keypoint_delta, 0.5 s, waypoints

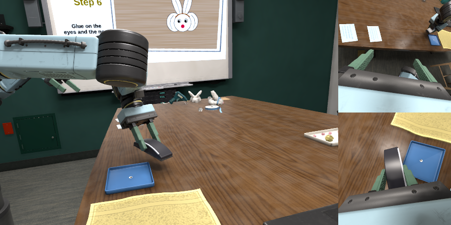R -73 233 615, 38 81 -45, -74 -3 -68, 44. L -456 85 981, 74 65 -15, -8 -13 -99, 110. Camera 298, -1 22 98, 100 7 0

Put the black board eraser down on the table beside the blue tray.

R536558532521473480528478488 L500500500
